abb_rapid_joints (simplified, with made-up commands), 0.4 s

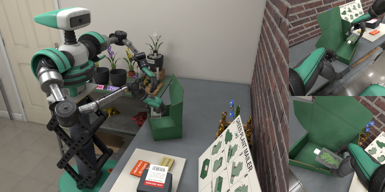R joints 58 39 -63 105 45 -62 43, 528 -47 983, 2 16 -99, 94 34 8, 50, tips 16 13 124, 24 78 125, 6 78 126, -11 43 56, -22 42 51. L joints 82 86 -93 132 73 -35 46, 397 172 1015, -7 -42 -90, -97 23 -3, 51, tips 15 -14 125, 21 -80 126, 4 -80 125, -12 -81 121, -28 -83 110. Torso joints 331. Base. Camera 869 -1102 1650, -32 83 -45, 94 34 -4
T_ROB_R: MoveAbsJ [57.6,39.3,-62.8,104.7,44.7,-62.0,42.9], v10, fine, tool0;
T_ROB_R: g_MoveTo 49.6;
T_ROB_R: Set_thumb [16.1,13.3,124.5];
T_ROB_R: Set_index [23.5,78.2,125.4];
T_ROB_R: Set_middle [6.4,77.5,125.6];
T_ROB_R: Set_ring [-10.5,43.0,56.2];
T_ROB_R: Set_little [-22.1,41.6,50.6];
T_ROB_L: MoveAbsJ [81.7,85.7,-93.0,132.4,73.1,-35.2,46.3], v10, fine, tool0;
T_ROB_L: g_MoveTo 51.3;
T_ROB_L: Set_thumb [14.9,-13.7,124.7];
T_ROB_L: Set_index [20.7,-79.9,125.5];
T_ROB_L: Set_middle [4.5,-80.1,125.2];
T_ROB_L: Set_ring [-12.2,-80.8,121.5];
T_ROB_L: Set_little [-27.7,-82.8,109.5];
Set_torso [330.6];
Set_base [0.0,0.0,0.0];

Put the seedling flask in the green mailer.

T_ROB_R: MoveAbsJ [57.6,26.9,-68.2,89.8,39.6,-55.5,41.5], v300, fine, tool0;
T_ROB_R: g_MoveTo 34.7;
T_ROB_R: Set_thumb [16.5,26.3,122.9];
T_ROB_R: Set_index [22.9,72.9,124.4];
T_ROB_R: Set_middle [6.3,71.8,124.5];
T_ROB_R: Set_ring [-10.7,43.3,56.1];
T_ROB_R: Set_little [-21.5,41.2,51.4];
T_ROB_L: MoveAbsJ [81.6,85.5,-93.0,132.4,72.8,-35.2,46.6], v10, fine, tool0;
T_ROB_L: g_MoveTo 51.4;
T_ROB_L: Set_index [20.6,-80.0,125.6];
T_ROB_L: Set_middle [4.5,-80.2,125.1];
T_ROB_L: Set_ring [-12.2,-81.0,121.5];
T_ROB_L: Set_little [-27.7,-83.5,109.4];
Set_torso [331.5];
